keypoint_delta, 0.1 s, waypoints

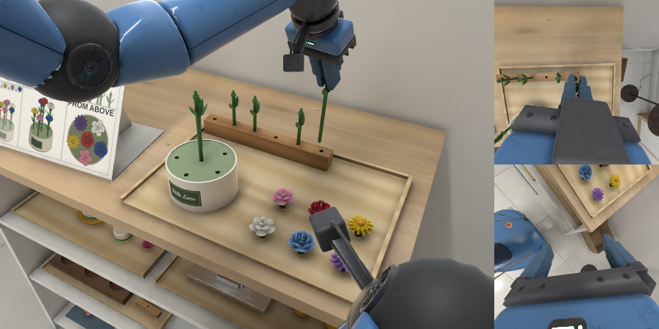R 110 391 215, 6 88 48, 79 -34 51, 94. L 139 331 655, 29 90 33, 76 0 -65, 9. Base. Camera 1375, 0 62 78, 100 1 0

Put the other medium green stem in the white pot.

R501500500 L477483486478501522487501503 B500500500
